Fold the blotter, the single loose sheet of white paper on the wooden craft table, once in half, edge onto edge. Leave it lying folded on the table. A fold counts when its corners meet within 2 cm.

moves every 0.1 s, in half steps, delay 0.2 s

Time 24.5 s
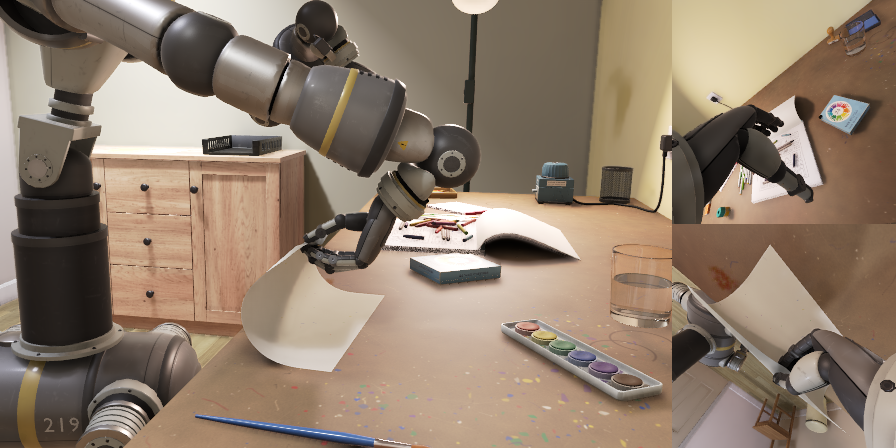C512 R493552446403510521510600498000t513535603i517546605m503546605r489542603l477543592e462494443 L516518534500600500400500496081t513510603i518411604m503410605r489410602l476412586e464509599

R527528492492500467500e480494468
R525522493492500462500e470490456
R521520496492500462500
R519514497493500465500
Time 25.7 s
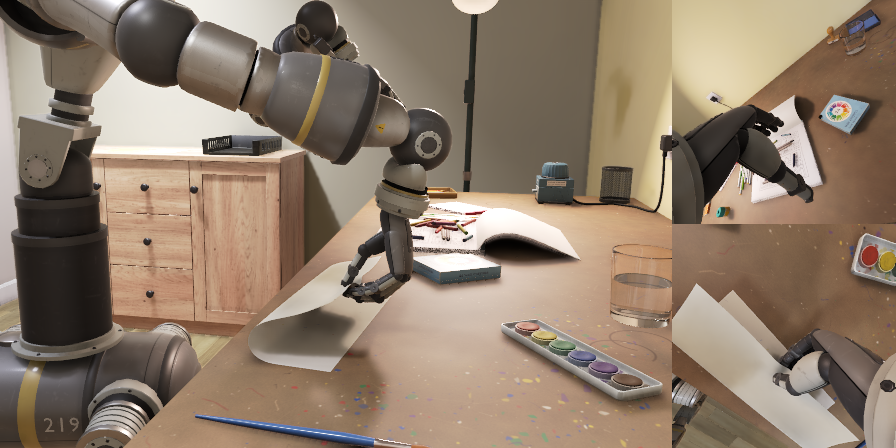C512 R505564444422560517559580487000t513534603i517545605m503546605r489541603l477543592e452492431 L516518534500600500400500496081t513510603i518411604m503410605r489410602l476412586e464510599

R487514501495506485500
R483520500495506481500
R487524501496504479500
R493524501495502476500
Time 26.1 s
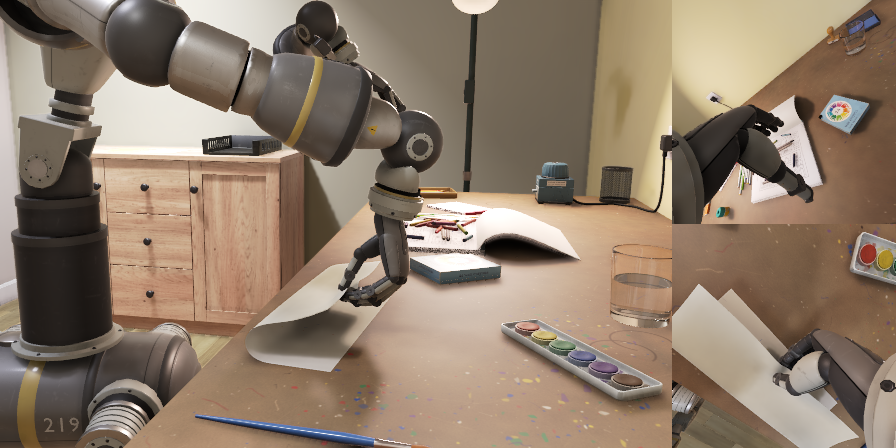C512 R504566444426565517563576485000t513534603i517545605m503546605r489541603l477543592e449491428 L516518534500600500400500496081t513510603i518411604m503410605r489410602l476412586e464510599

R498520499493500474500
R498514499494500472500
R497510501492500471500
R500506500492500467500t500501500i500499500m500501500r500502500l500502500
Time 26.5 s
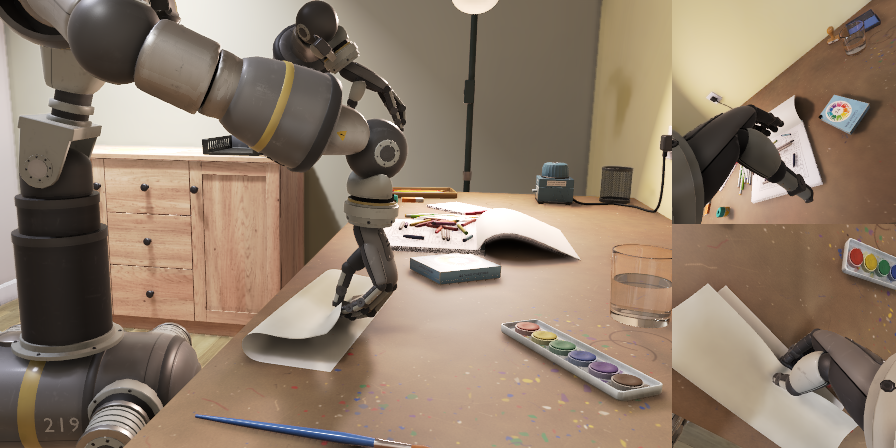C512 R503571444439577515575563481000t513534603i517545605m503546605r489541603l477543592e442491422 L516518534500600500400500496081t513510603i518411604m503410605r489410602l476412586e464510599

R501502498491502464500t500498500i500502500m500502500r500506500l500504500
R501500498491502464500t500493501i500507501m500506501r500512501l500510500
R502500501491502464500t500496501i500504501m500502501r500506500l500505500
R502502501491502464500t500494501i500505500m500504500r500506499l500507500
